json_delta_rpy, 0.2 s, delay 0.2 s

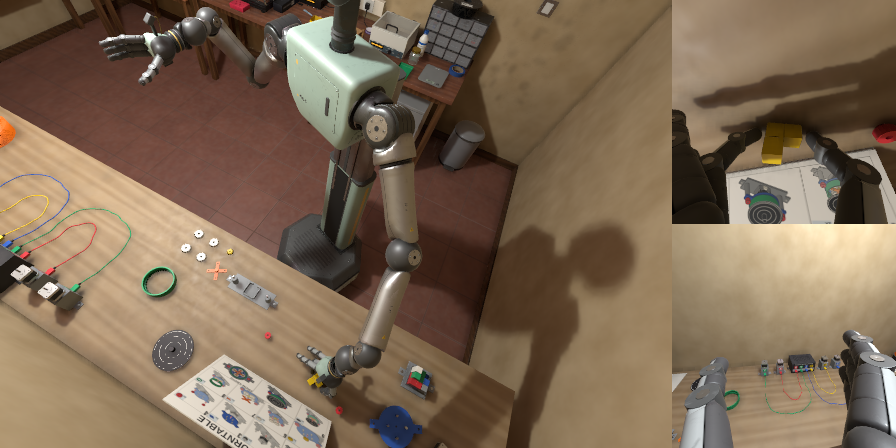R 511 -396 577, 98 19 -7, 20 -97 14, 126, tips 0 -75 145, 23 74 147, 0 74 147, -23 74 147. L 530 589 18, 34 -5 -94, 12 99 -1, 50, tips 0 35 145, 23 -102 129, 0 -33 146, -23 -101 131. Base. Camera 624 587 1153, -40 -33 -86, -77 63 12

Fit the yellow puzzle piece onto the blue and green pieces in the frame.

{"left": {"grip": 0.33, "thumb": {"thumb_x": 0.0, "thumb_y": -3.0, "thumb_z": 0.0}, "middle": {"middle_x": 0.0, "middle_y": 3.0, "middle_z": 0.0}}}
